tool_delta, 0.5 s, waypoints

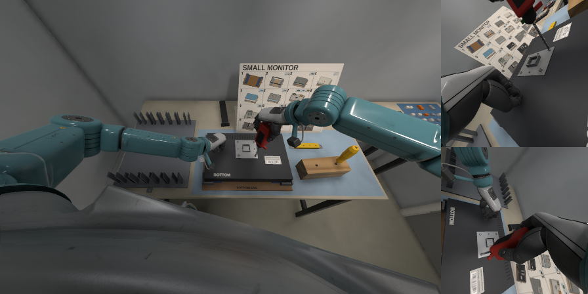R 157 436 332, 7 100 6, -69 0 72, 35, tips 25 21 125, 19 72 126, 3 70 125. L 0 597 362, 14 98 16, -61 21 -76, 0, tips 14 -42 122, 22 -48 125, 4 -49 125. Base. Head 16 58. Camera 663, 0 85 53, 100 0 0

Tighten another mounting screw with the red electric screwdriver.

R511514459501501515485t493528491i500483496m502491497 L497501506500500500500t500498499i501499500m500501500 B500499500
